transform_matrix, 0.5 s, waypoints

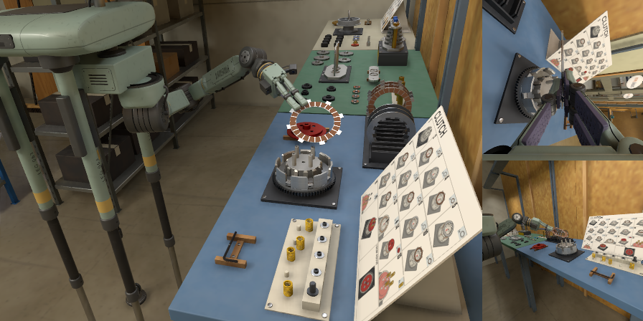R 654 119 192, 70 -60 -39, 7 -48 87, 2. Base. Camera 834 -919 605, -29 82 -49, 95 29 -8
matrix: 0.714 0.075 0.696 0.654 0.637 -0.481 -0.602 0.119 0.290 0.873 -0.391 0.192; gripper: 0.002
base: 0.000 0.000 0.000

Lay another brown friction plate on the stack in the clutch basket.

matrix: 0.707 0.098 0.701 0.637 0.707 -0.115 -0.697 0.049 0.013 0.988 -0.151 0.146; gripper: 0.000
